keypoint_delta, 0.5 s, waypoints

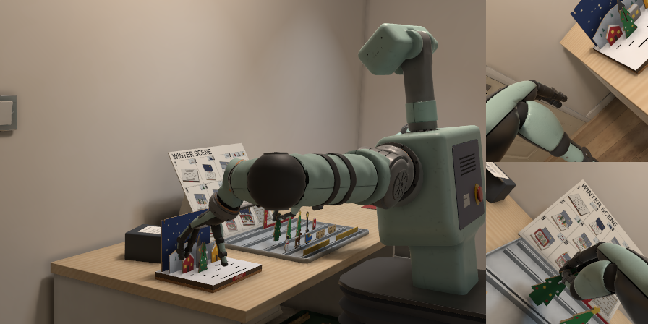R 132 425 1971, -36 91 22, -77 -42 49, 0, tips 17 53 94, 19 63 107, 3 61 106. L -67 384 1393, 0 100 0, 86 -1 -51, 81, tips 13 10 103, 18 -89 104, 3 -90 105. Base. Camera 508, 0 13 99, 100 -4 0

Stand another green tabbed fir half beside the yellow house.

R466467444t500498501i500499500m501500499 L500500500
